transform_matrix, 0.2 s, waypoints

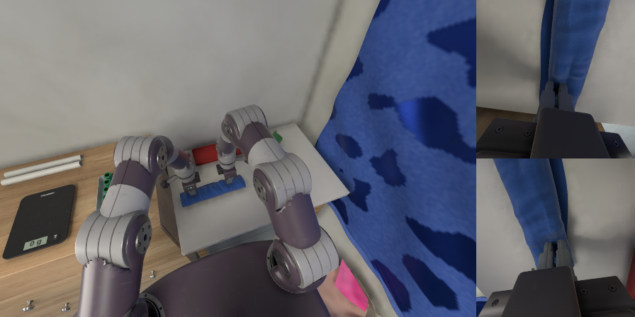R 486 -153 40, -1 0 -100, 100 -2 -1, 9. L 485 16 40, 1 0 -100, -100 3 -1, 9. Base. Head -20 52. Camera 12 -26 825, 58 -21 -79, -34 -94 0
right matrix: 0.018 1.000 -0.011 0.486 1.000 -0.018 -0.002 -0.153 -0.002 -0.011 -1.000 0.040; gripper: 0.009
left matrix: -0.031 -0.999 0.012 0.485 -1.000 0.031 -0.005 0.016 0.004 -0.012 -1.000 0.040; gripper: 0.009
base: 0.000 0.000 0.000
head: -0.350 0.908

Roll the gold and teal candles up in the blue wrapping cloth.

right matrix: 0.018 1.000 -0.009 0.485 1.000 -0.018 -0.002 -0.152 -0.002 -0.009 -1.000 0.049
left matrix: -0.031 -0.999 0.012 0.484 -1.000 0.031 -0.005 0.016 0.004 -0.012 -1.000 0.051; gripper: 0.010
